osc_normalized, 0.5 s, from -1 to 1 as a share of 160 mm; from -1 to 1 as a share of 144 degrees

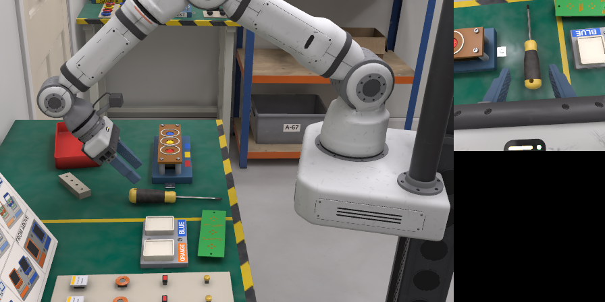R 515 183 79, -64 -18 -75, -27 96 1, 56. Base. Camera 136 1241 691, 15 -88 -45, -98 -19 4

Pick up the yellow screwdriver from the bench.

[-0.110, -0.008, -0.320, -0.001, 0.001, -0.003, 0.15, 0.000, 0.000, 0.000]
